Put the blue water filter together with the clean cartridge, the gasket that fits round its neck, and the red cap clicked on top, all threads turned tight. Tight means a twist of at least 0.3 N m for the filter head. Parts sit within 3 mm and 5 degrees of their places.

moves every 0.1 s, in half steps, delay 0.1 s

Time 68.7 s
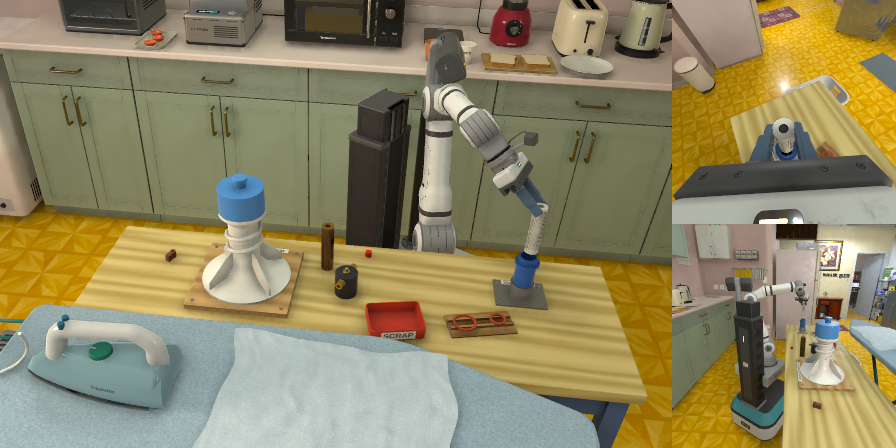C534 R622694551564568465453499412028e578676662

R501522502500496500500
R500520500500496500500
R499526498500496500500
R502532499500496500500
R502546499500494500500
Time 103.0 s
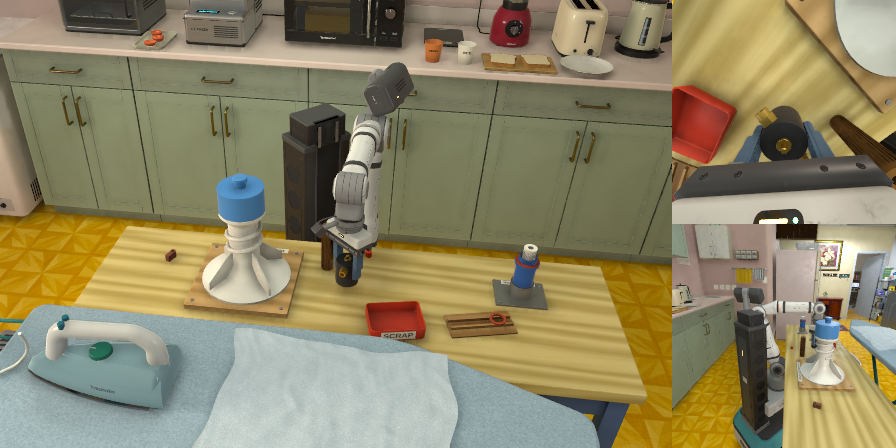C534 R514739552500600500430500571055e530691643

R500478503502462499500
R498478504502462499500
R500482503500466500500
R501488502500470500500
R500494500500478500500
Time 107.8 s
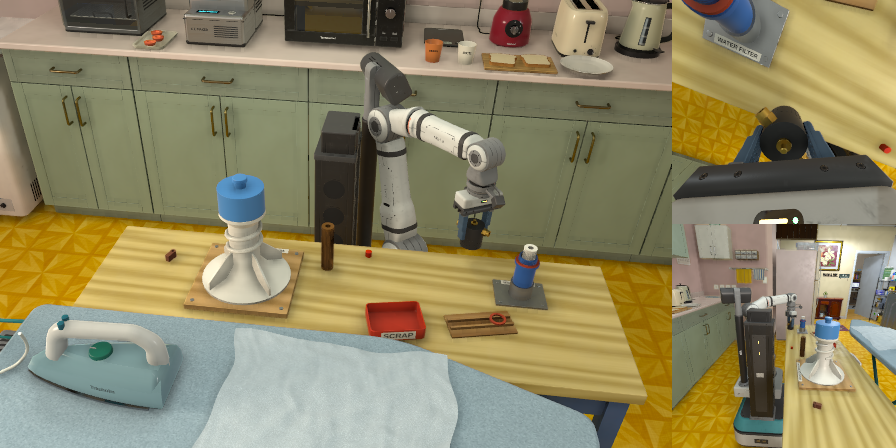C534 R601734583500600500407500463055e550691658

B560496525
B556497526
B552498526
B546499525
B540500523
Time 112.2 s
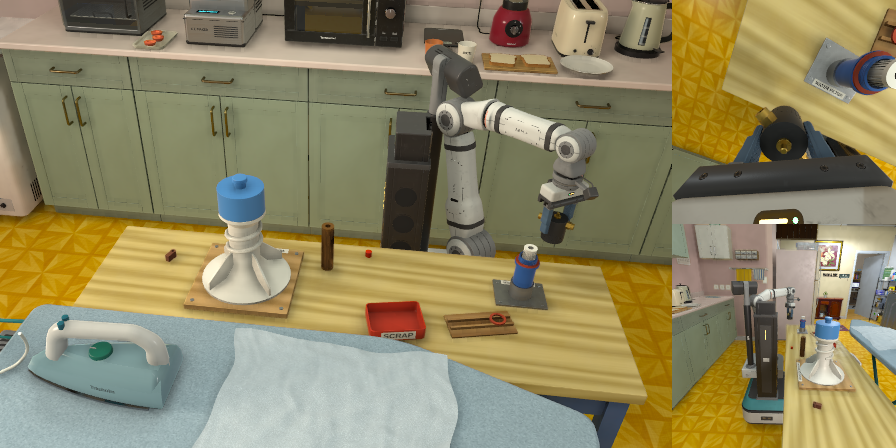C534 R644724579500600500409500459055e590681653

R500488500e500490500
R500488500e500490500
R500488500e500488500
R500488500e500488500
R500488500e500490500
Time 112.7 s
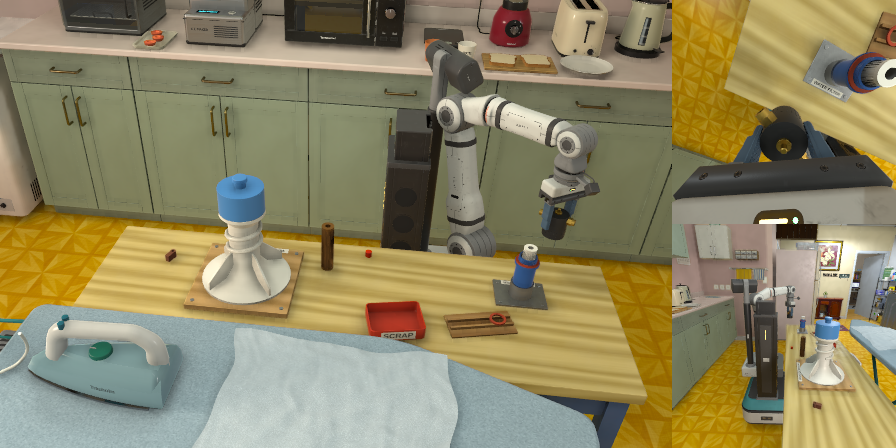C534 R644721579500600500409500459055e590678653

R500488500e500490500
R500488500e500488500
R500488500e500488500
R500490500e500490500
R500490500e500490500
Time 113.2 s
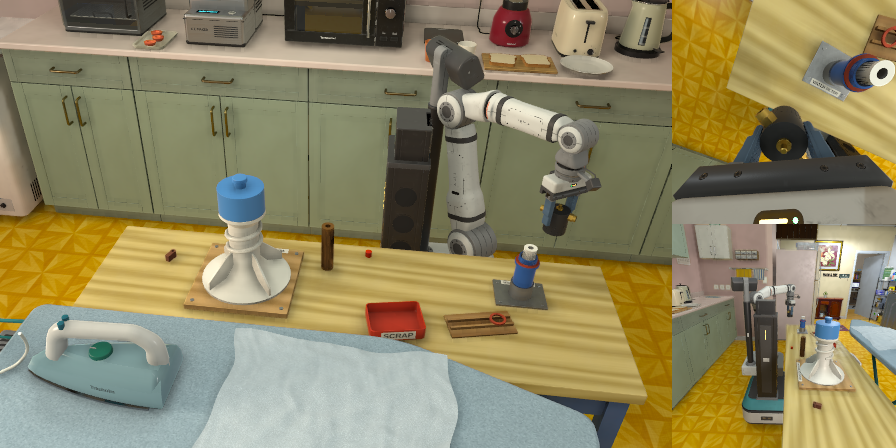C534 R644718579500600500409500459055e590675653

R500488500e500490500
R500488500e500490500
R500490500e500490500
R500490500e500490500
R500490500e500490500
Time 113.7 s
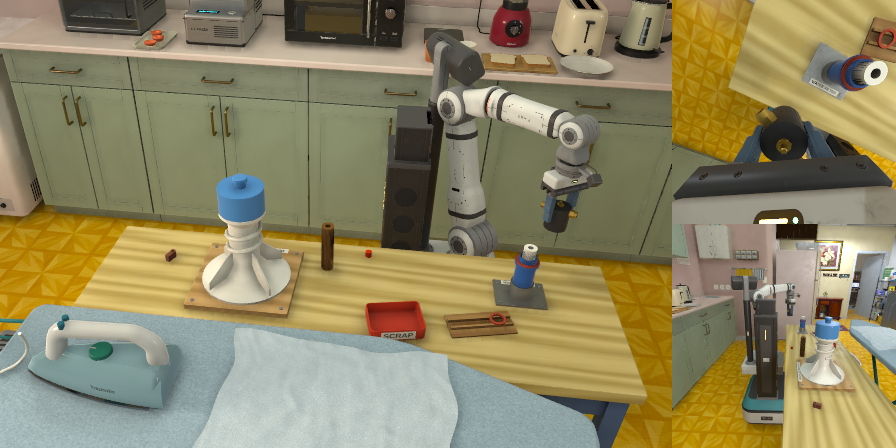C534 R644716579500600500409500459055e590672653

R500490500e500490500
R500490500e500490500
R500490500e500492500
R500490500e500492500
R500490500e500492500
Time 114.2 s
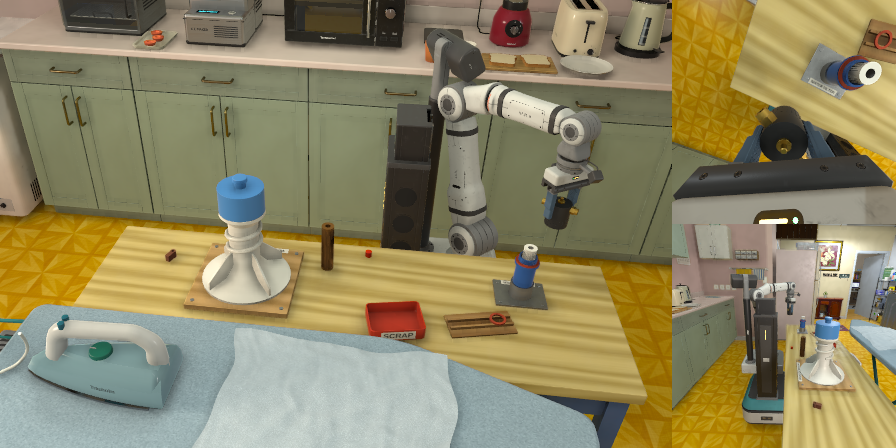C534 R644713579500600500409500459055e590670653

R500492500e500492500
R500492500e500494500
R500492500e500494500
R500492500e500494500
R500494500e500494500
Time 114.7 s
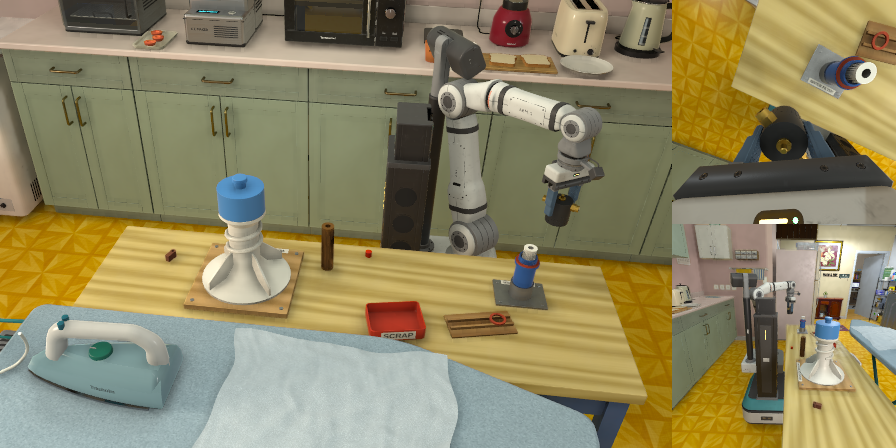C534 R644711579500600500409500459055e590668653

R500494500e500494500
R500494500
hold
R500496500
R500496500
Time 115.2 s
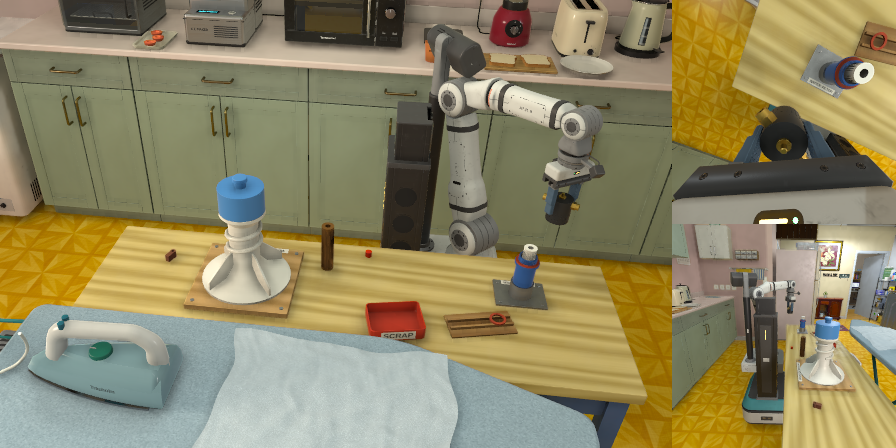C534 R644710579500600500409500459055e590667653

R500496500e500494500
R500496500
hold
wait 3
B500500498
B502500491
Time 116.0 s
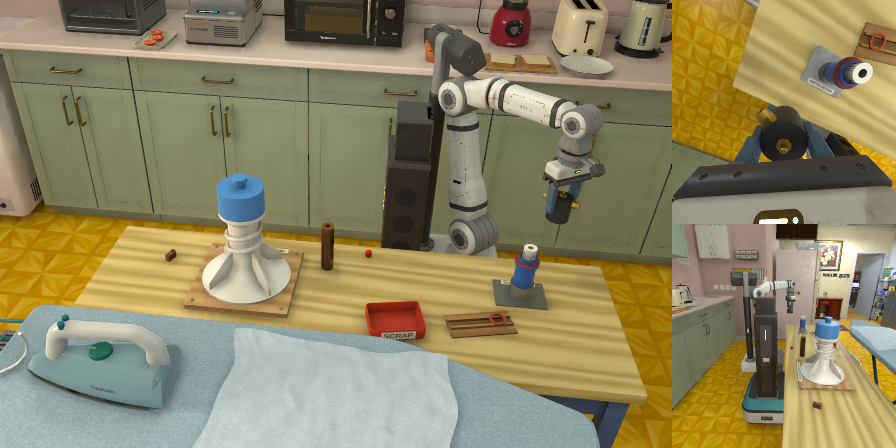C534 R644710579500600500409500459055e590667653

B504500478
B506500461
B509500444
R499498498 B511500429
B512500415
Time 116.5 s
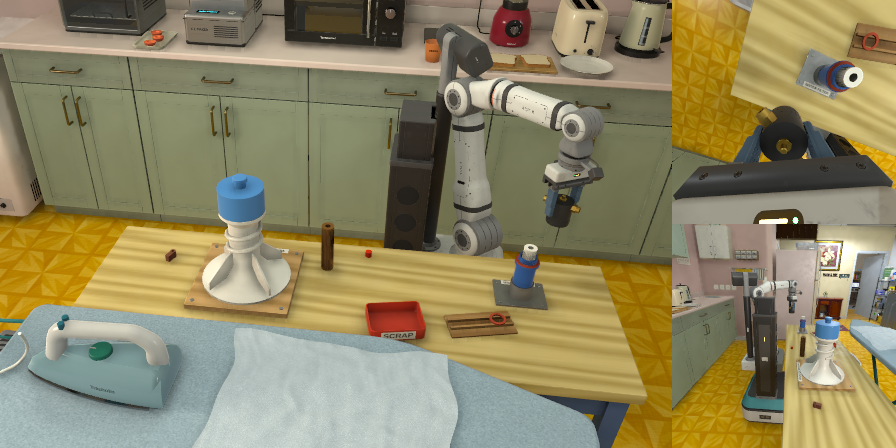C534 R643710573500600500405500468055e596666652

B512500404
B513500397
R500500500 B513500391
R499500498500502500500 B513500390
B512501394
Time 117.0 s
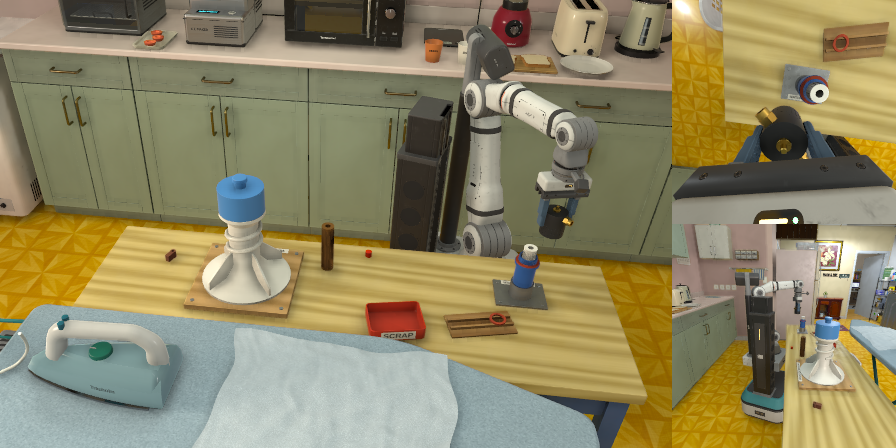C534 R634710561500600500400500493055e608666648

B512500400
B510501412
B507502426
R500500500 B505501444
R503500500500498500500 B503501461
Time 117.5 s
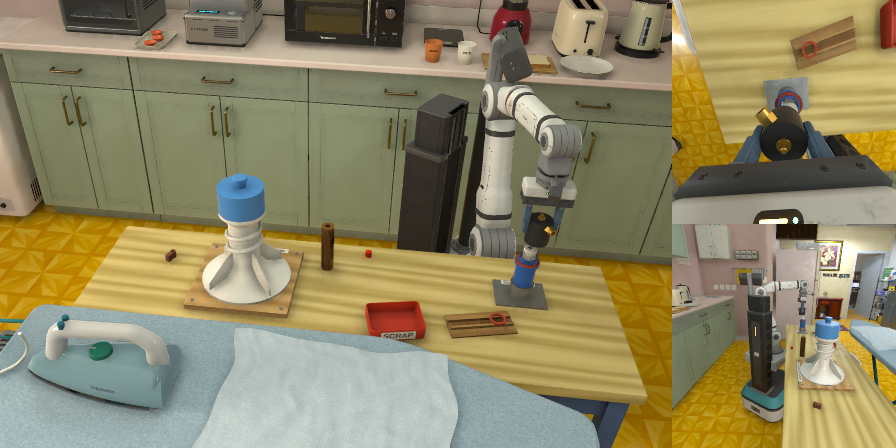C534 R623710553500600500401500514055e617666645

hold
hold
hold
hold
hold
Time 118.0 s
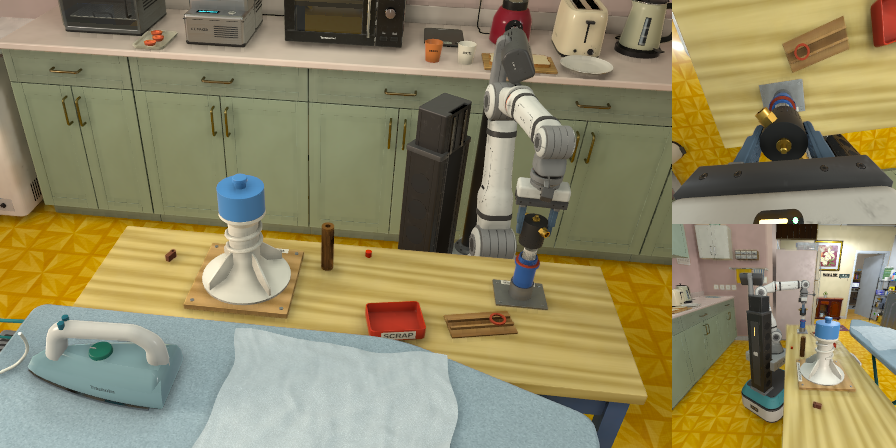C534 R621710553500600500401500517055e617666644

hold
hold
R502512499 B500500500
R502524496
R502530496
R502530496
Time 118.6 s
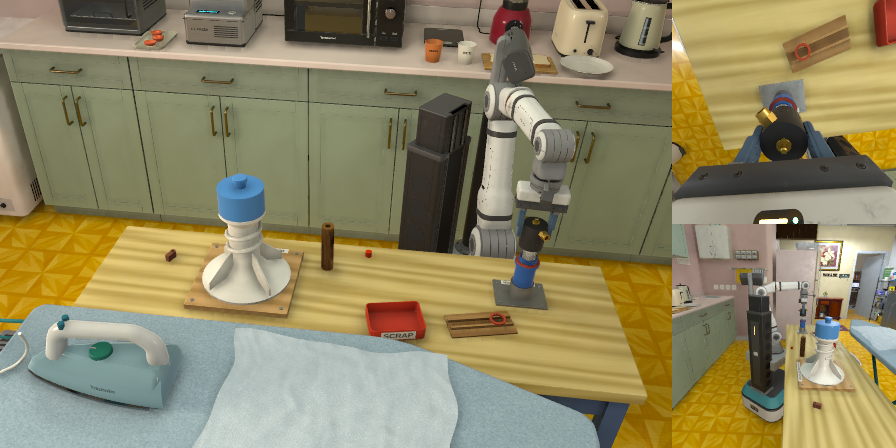C534 R622713552500600500401500517055e617666644

R500522497
R500516497
R499510498
R500510500
R500510500
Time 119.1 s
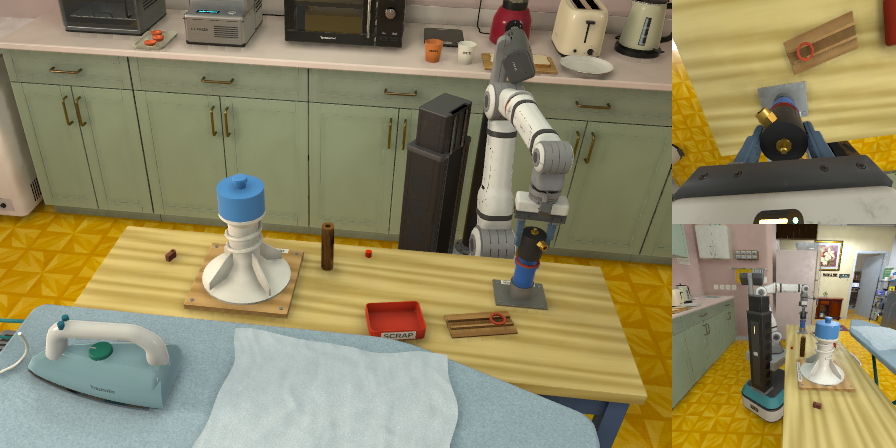C534 R622719552500600500401500517055e617666644

R502508499
R500504500
hold
hold
R500504500500550500500
R500504500500600500500
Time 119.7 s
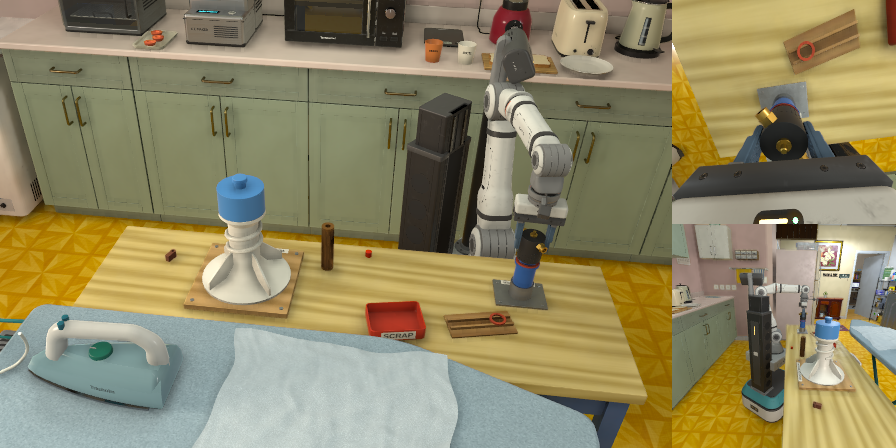C534 R622720552500600500402500521055e617666644

R500504500500620500500
R498504501500622500500
R498504501500622500500
R498504501500622500500
R498504501500622500500
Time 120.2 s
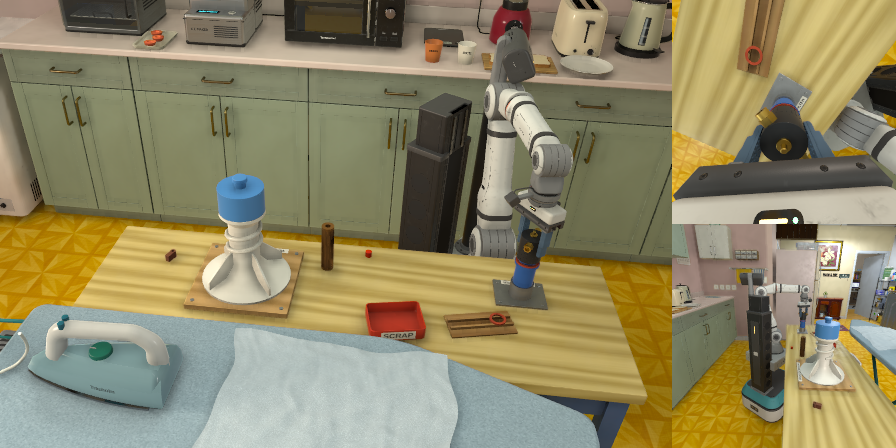C534 R622720551500600500474500597055e617666644

R498504501500622500500
R498504501500622500500
R498504501498622501500
R500504503498622501500
R500504503500622500500
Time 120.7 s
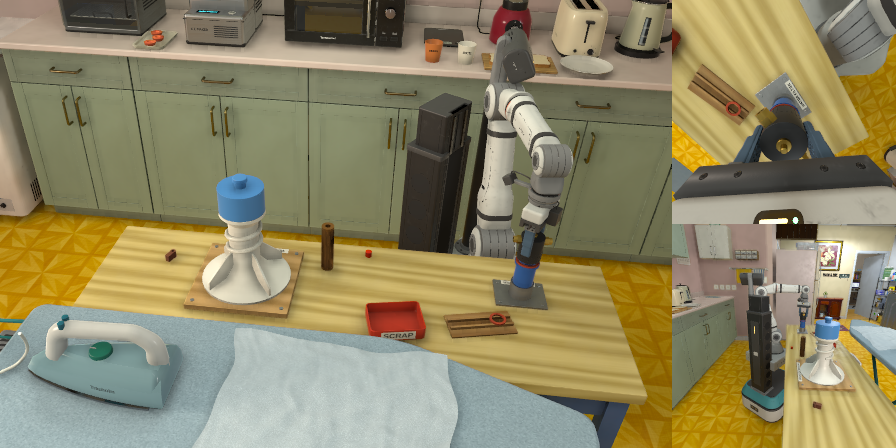C534 R622720551500600500576500566055e617666644

R500504503500622500500
R500504503500622500500
R500504503498624501500
R500504503498624501500
R500504503500622500500
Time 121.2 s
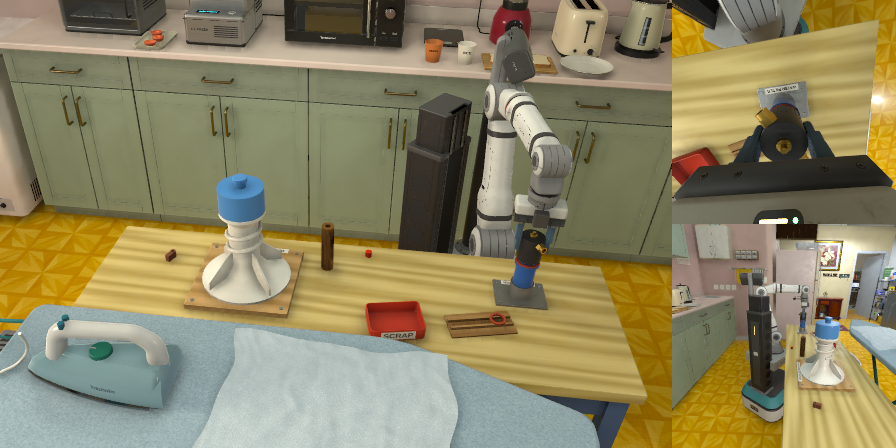C534 R622720551500600500586500450055e617666644

R500504503500622500500
R501504502500622500500
R501504502500622500500
R501504502500622500500
R501504502500622500500
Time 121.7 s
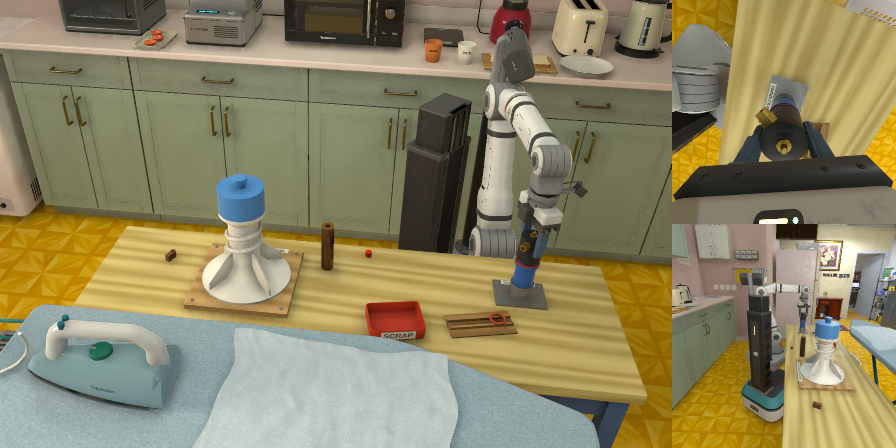C534 R622720551500600500504500400055e617666644

R501504502500622500500
R501504502500622500500
R501504502500622500500
R500504500500614500500
R500504500500572500500
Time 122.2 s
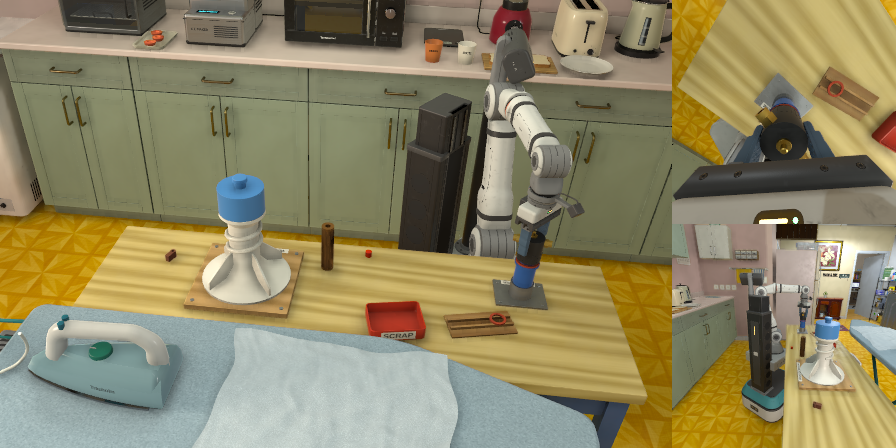C534 R622720552500600500412500453055e617666644

R500504500498528501500
hold
hold
R500500500500500500500
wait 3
R500500500500500500540
R500500500500500500540
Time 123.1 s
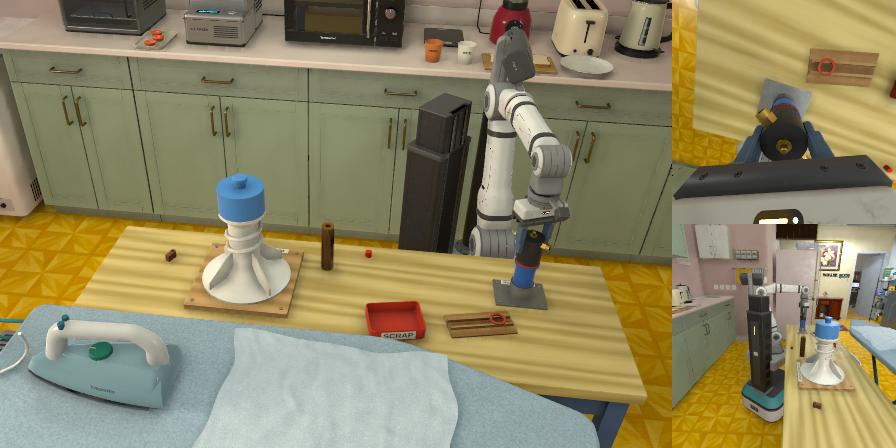C534 R622720552500600500404500473055e617667644

R500500500500500500540
R500500500500500500540
R500500500500500500534
hold
hold
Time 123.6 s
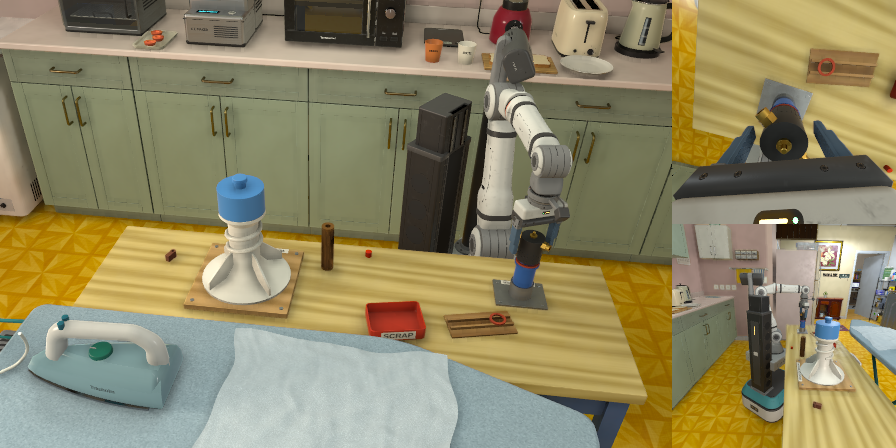C534 R622720552500600500404500472092e617667644

hold
R500500500500498500500
R500500500500462500500
R500502500498414501500
R500502500500386500500
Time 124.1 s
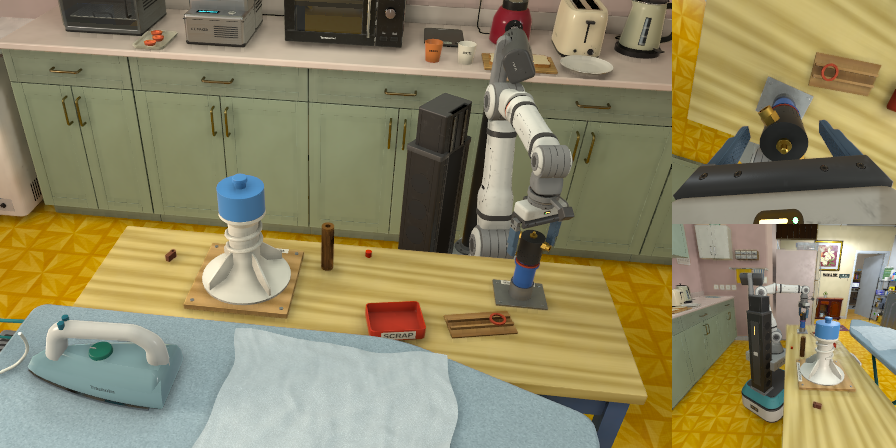C534 R622721552500600500417500445099e617667644

R500500500500382500500
R500500500500382500500
R500500500500380500500
R500498500500380500500
R500498500500380500500
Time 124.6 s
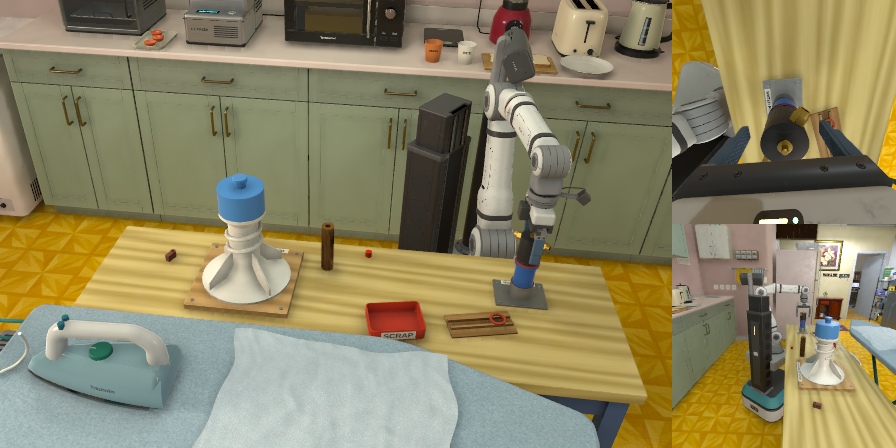C534 R622720552500600500523500403099e617667644

R500498500501380502500
R500500500501382502500
R500500500500382500500
R500500500500380500465
R500500500500380500500
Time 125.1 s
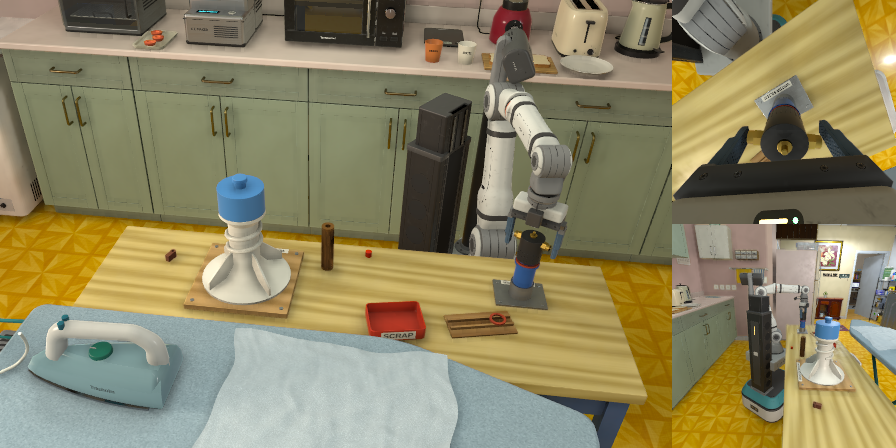C534 R622720552500600500594500467099e617667644

R500500500501382502500
R500500500501382502500
R500500500500380500500
R500498500500380500500
R500498500500382500500
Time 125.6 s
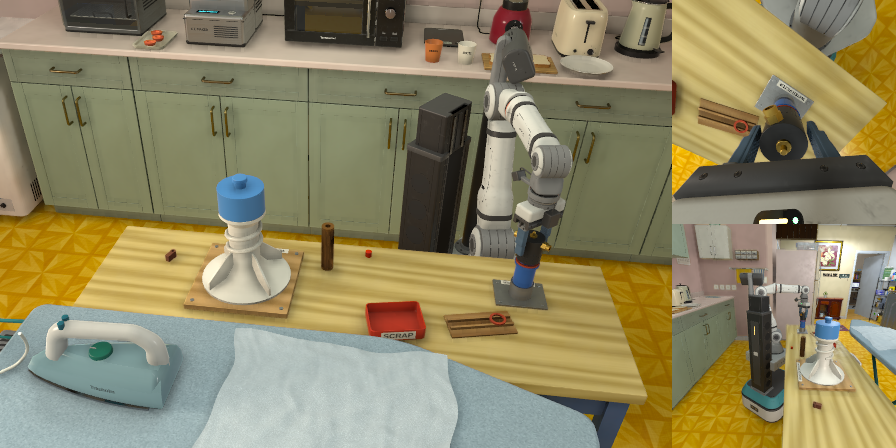C534 R622720552500600500572500570064e617667644

R500500500500382500500
R500500500500384500460
R500500500500420500460
R500500500500466500460
R500500500498494501460
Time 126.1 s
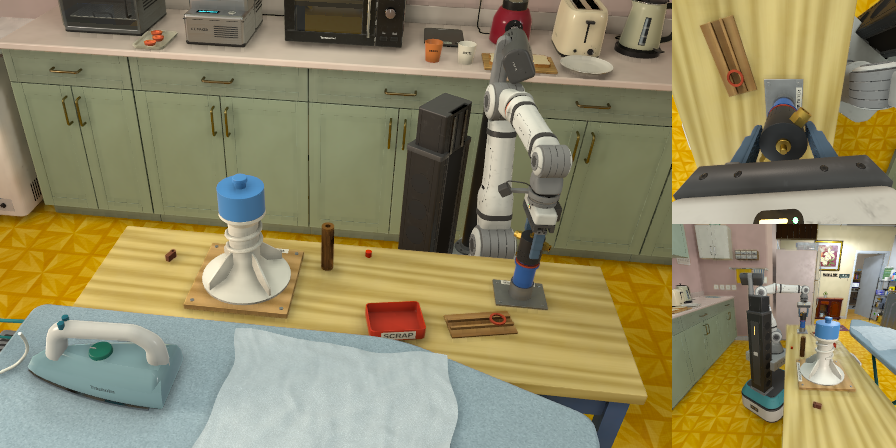C534 R622720551500600500500500600055e617667644

R501500502500500500490
R501500502500502500490
R501500502500504500490
R501500502500540500500
R501500502500588500500
R501500502500616500500
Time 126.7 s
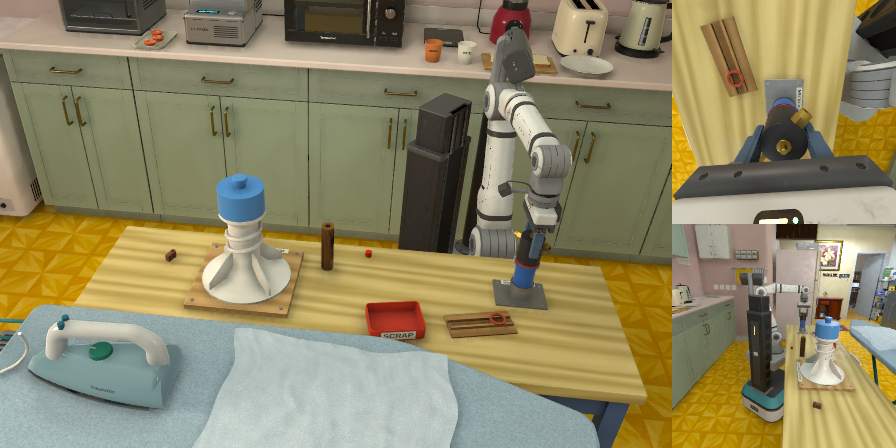C534 R622720551500600500520500598054e617667644

R501500502500622500500
R500500500500622500500
R500500500500622500500
R500500500500622500500
R500500500500620500500
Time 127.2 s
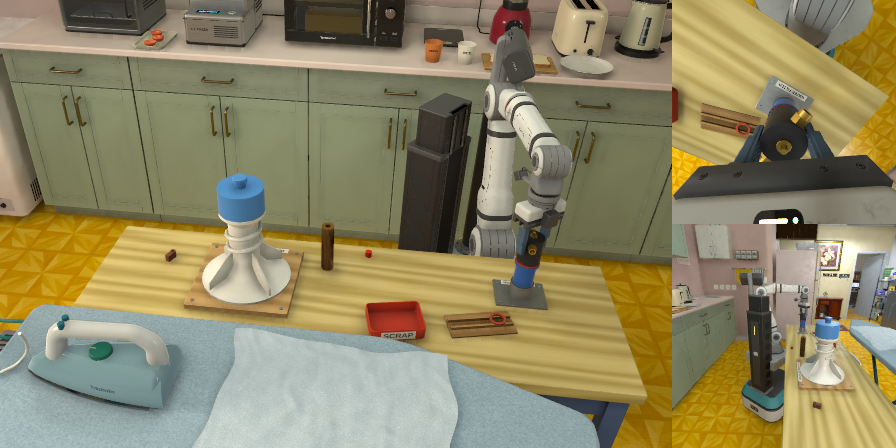C534 R622720551500600500597500525054e617666644

R500500500500620500500
R500500500500620500500
R500500500499620498500
R500500500499620498500
R500500500499620498500
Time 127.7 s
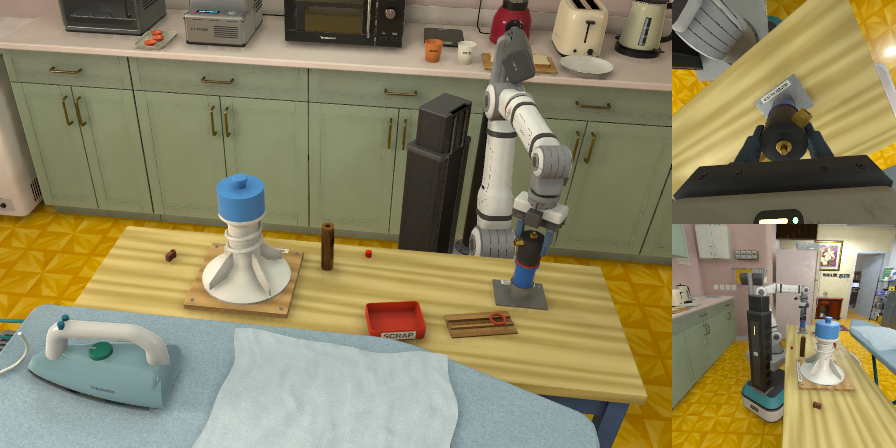C534 R622721551500600501565500424054e617666644

R500500500497620500500
R500500500497620500500
R500500500497620500500
R500500500498620501500
R498500501498620501500
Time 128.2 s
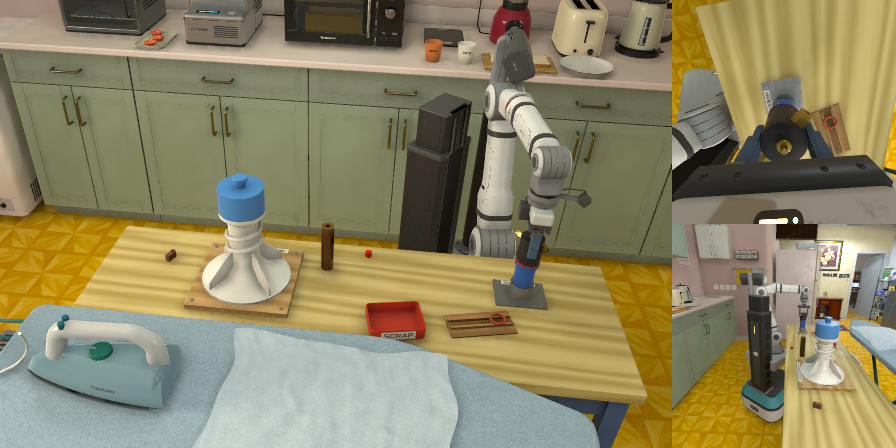C534 R622721551500600501461501408054e617666644

R498500501498620501500
R498500501498616501500
R498500501498580501500
R498500501498534501500
hold
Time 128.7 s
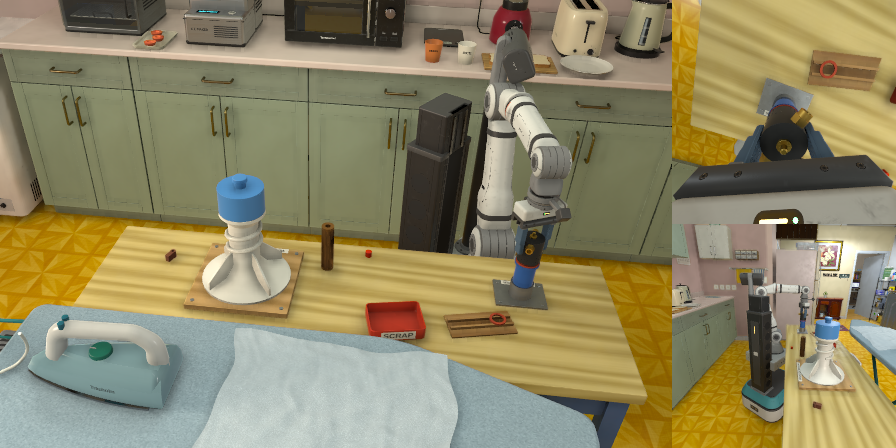C534 R622721551501600500403501475054e617666644

hold
R498500501498498501540
R498500501498498501540
R498500501498500501540
R500500500498500501539
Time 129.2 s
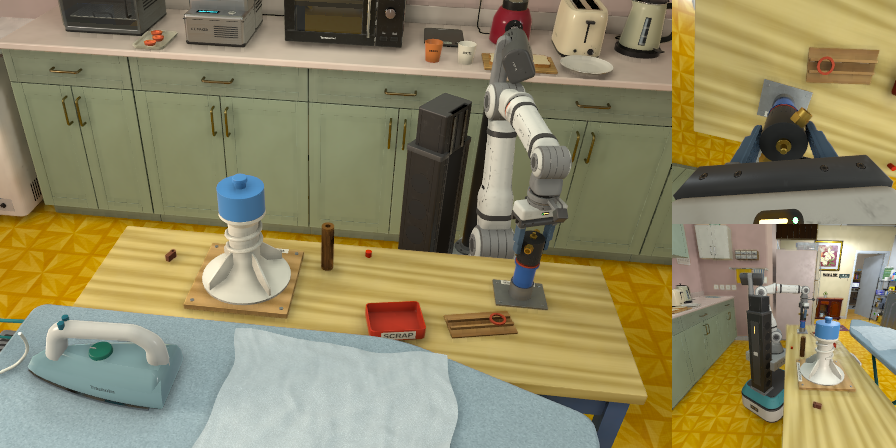C534 R622721552500600500403500476074e617667644

hold
hold
hold
hold
R500500500500496500500
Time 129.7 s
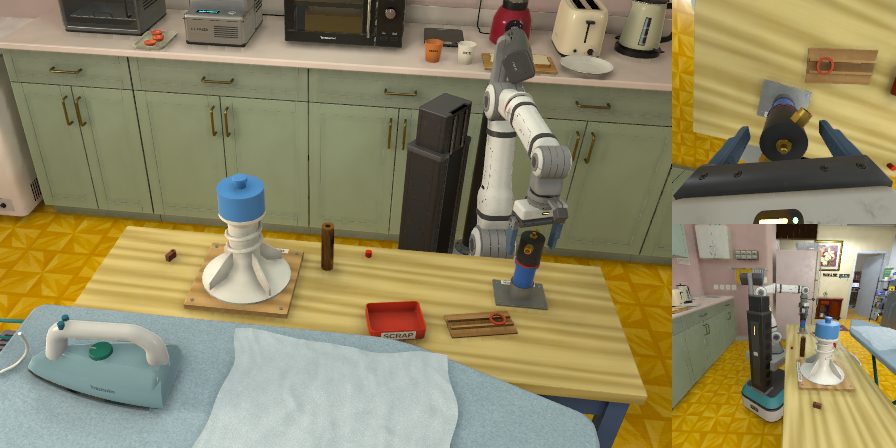C534 R622721552500600500403500476099e617667644

R500500500500458500500
R500500500500412500500
R500500500500386500500
R500498500501380502500
R500498500501380502500
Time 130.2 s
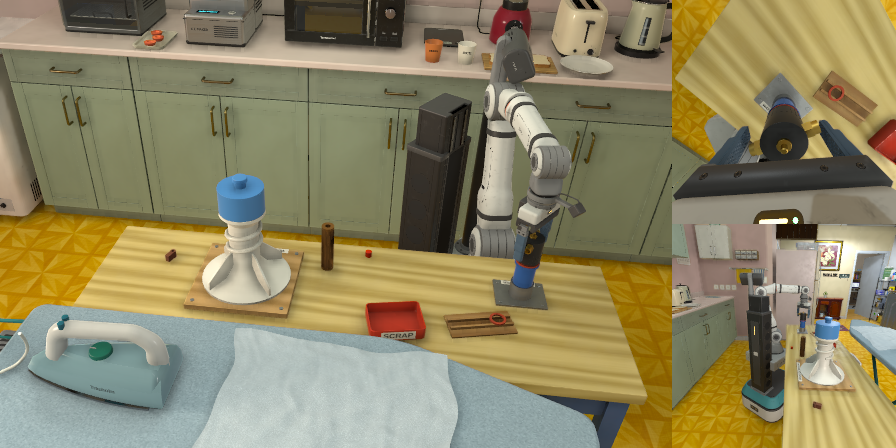C534 R622721552500600500447500415099e617667644

R500500500500380500500
R500500500500380500500
R500500500500380500500
R500500500501380502500
R500500500501378502500
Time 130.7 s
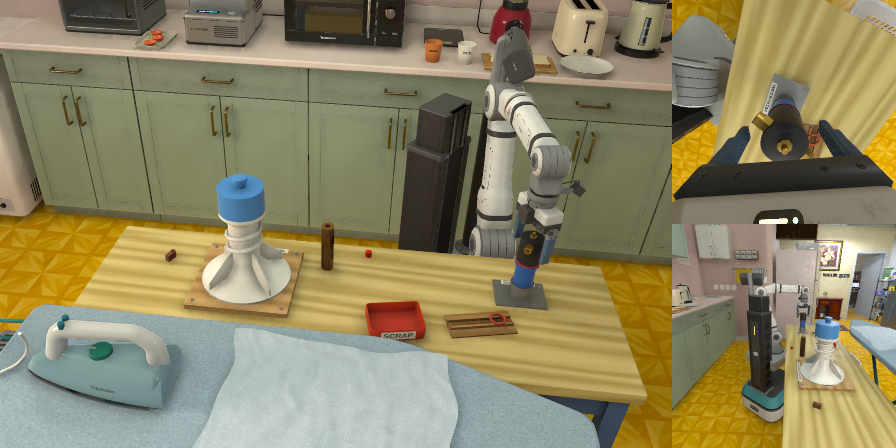C534 R622721552500600500553500415099e617667644

R500500500500378500500
R500500500500380500500
R500500500501380502500
R500500500501380502500
R500500500500380500500
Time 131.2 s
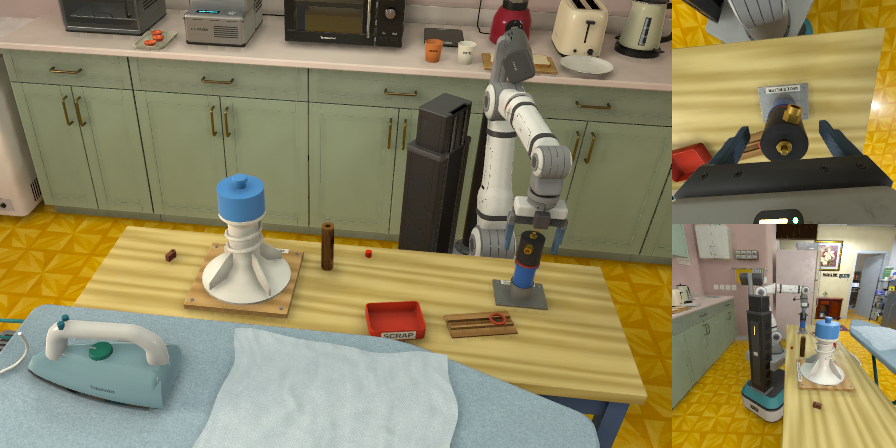C534 R622721552500600500599500511099e617667644

R500498500500380500500
R500498500501378502500
R500500500501378502500
R500500500500380500500
R500500500500380500500
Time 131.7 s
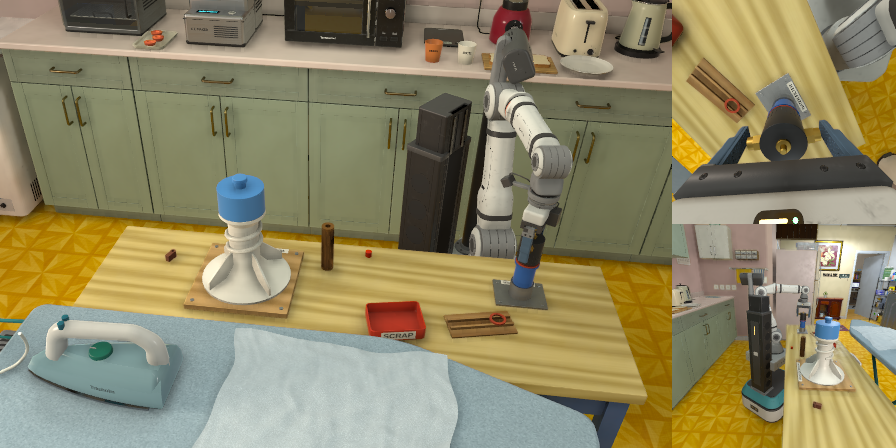C534 R622721552500600500533500594099e617667644

R500500500500380500500
R500500500500380500465
R500500500500380500500
R500500500500380500500
R500500500498378501500
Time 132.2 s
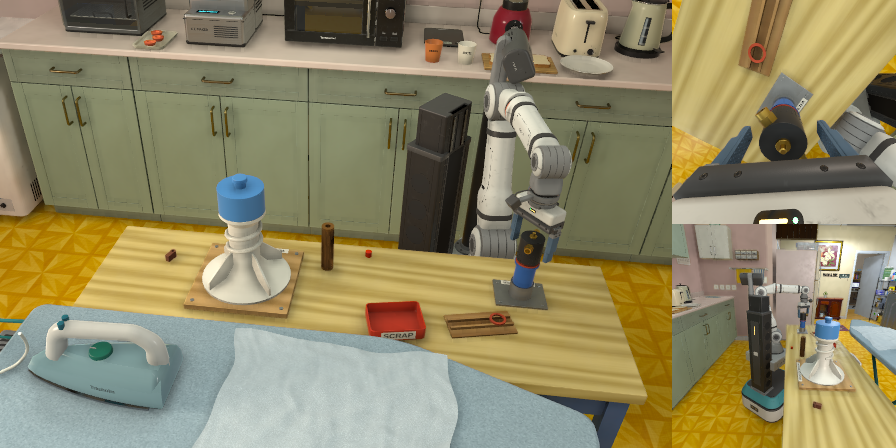C534 R622721552500600500429500571084e617667644

R500500500498382501460
R500500500500420500460
R502500499500468500460
R500500500500494500460
R500498500500500500490
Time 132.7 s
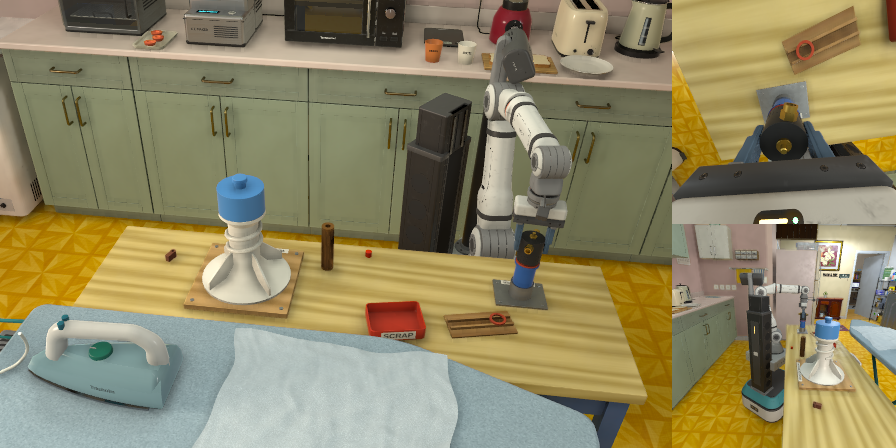C534 R622721552500600500402500519054e617667644

R500498500500500500490
R500498500500500500490
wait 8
R500498500500550500500
R500498500500600500500
R500498500500620500500
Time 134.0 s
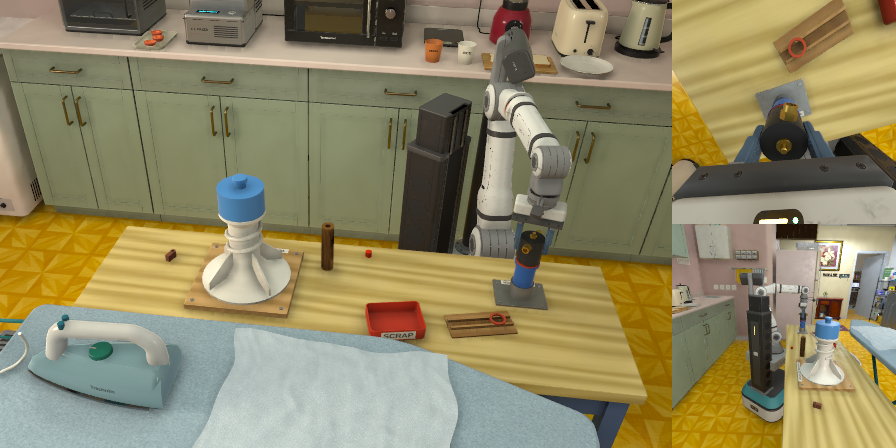C534 R622721552500600500415500553054e617667644

R500498500500620500500
R500498500500620500500
R500498500500620500500
R498498501500620500500
R498498501499622498500
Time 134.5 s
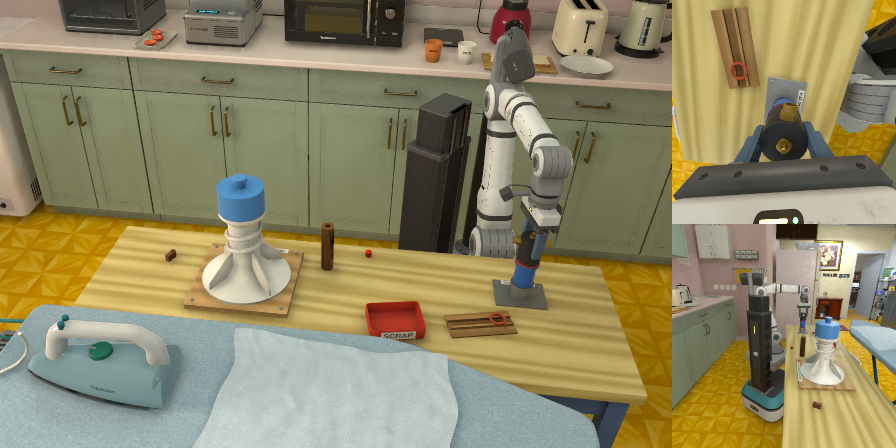C534 R622721551500600500510500600054e617667644

R498498501499622498500
R498498501499620498500
R498498501499620498500
R500498503499622498500
R500498503497622500500
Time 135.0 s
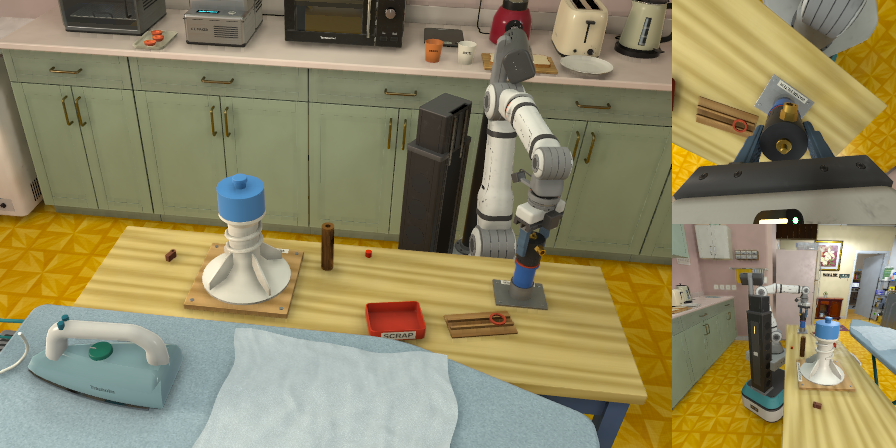C534 R622721551500600501594500534054e617666644

R500498503497620500500
R500498503497620500500
R501498502498620501500
R501498502498620501500
R501498502498622501500
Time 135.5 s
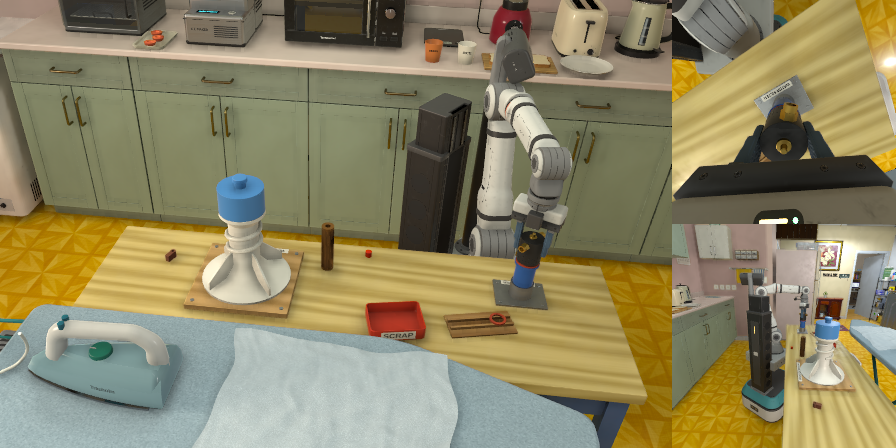C534 R622721551500600501572500430054e617666644

R501498502498622501500
R501498502498620501500
R501498502498620501500
R501498502498620501500
R501498502498622501500
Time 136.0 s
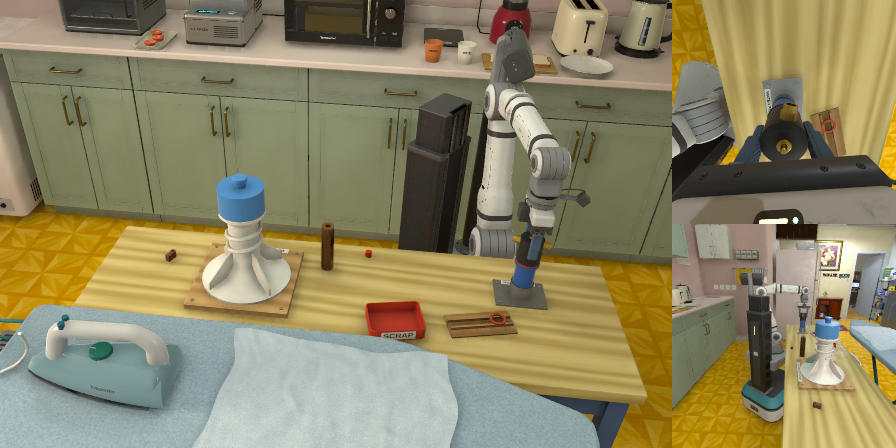C534 R622721551501600500468501405054e617666644

R501498502498622501500
R500498500498620501500
R500498500498612501500
R500498500498572501500
hold
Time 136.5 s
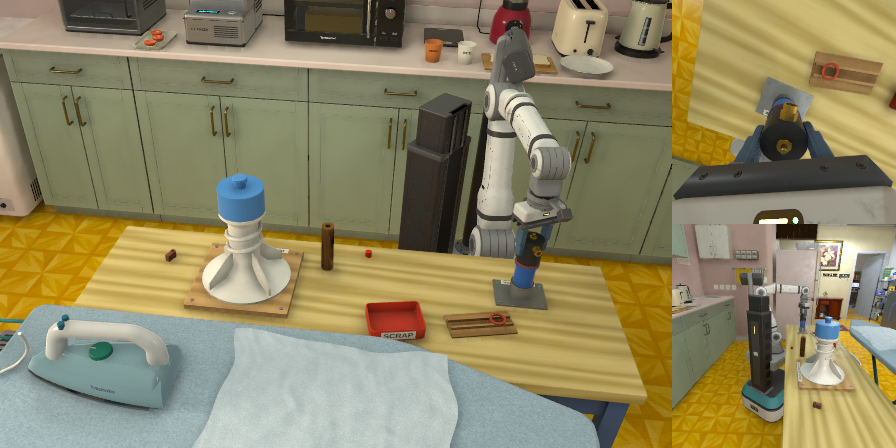C534 R622722552501600500404501473054e617667644

hold
hold
R500498500498500501540
R500498500498500501540
R500498500498500501540
R500498500500500500535
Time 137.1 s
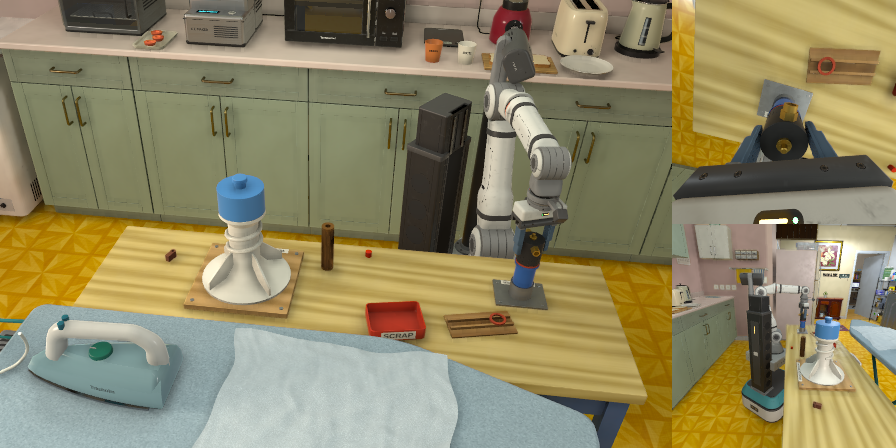C534 R622721552500600500403500475073e617667645

hold
hold
hold
hold
R500500500500474500500
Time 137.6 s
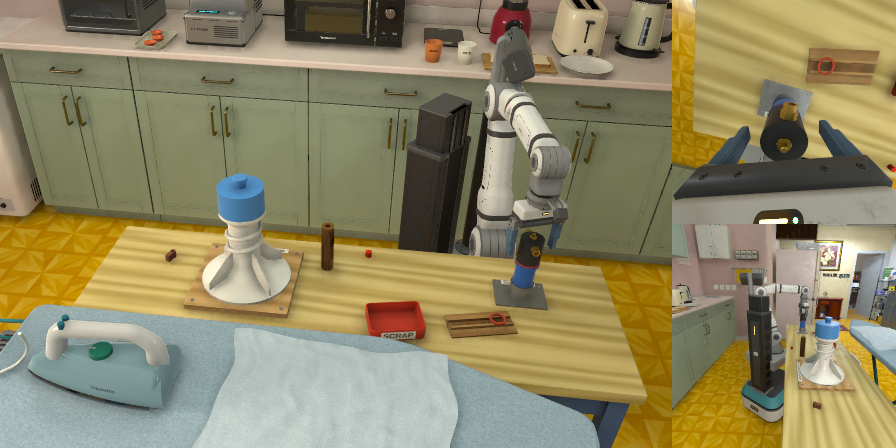C534 R622721552500600500403500475099e617667644

R500500500500430500500
R500500500501398502500
R500500500501388502500
R500500500500388500500
R500500500500388500500
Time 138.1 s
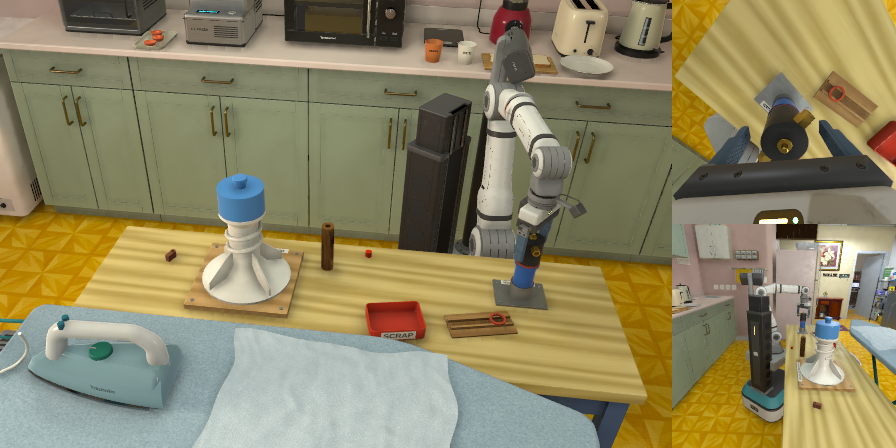C534 R622721552500600500447500415099e617667644

R500500500500386500500
R500500500500386500500
R500500500500388500500
R500500500500388500500
R500500500501386502500
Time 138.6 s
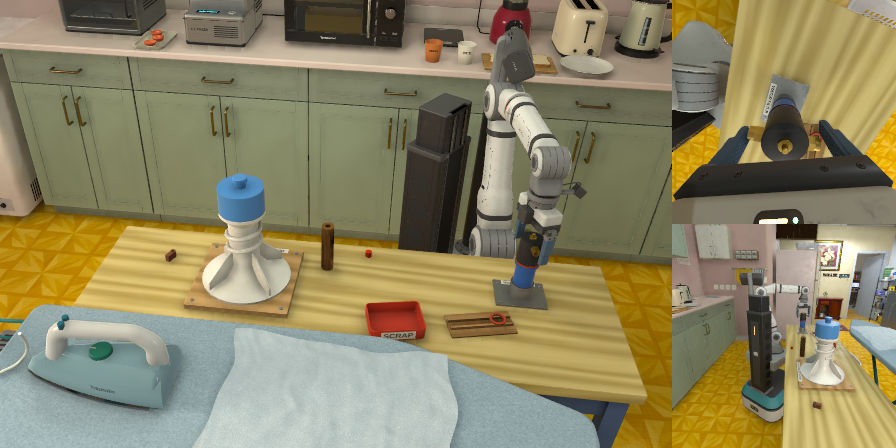C534 R622721552500600500556500417099e617667644

R500500500501386502500
R500500500500388500500
R500498500500388500500
R500498500500386500500
R500500500501386502500
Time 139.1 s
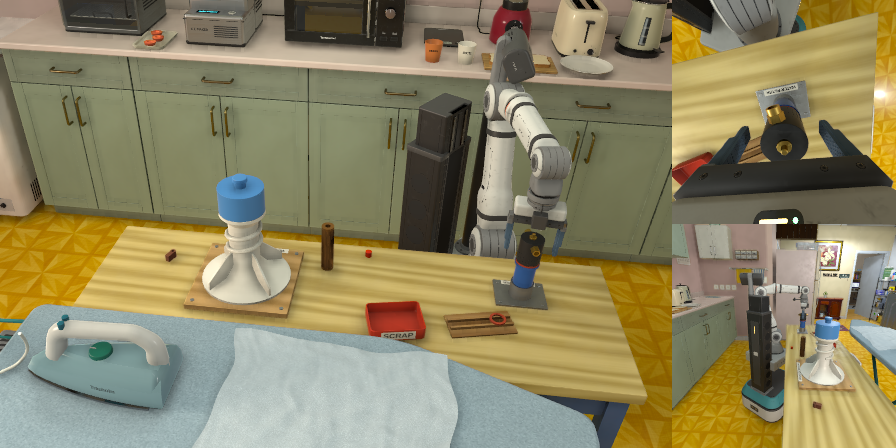C534 R622721552500600500600500497099e617667644

R500500500501388502500
R500500500500388500500
R500500500500386500500
R500500500500386500500
R499500498500388500500
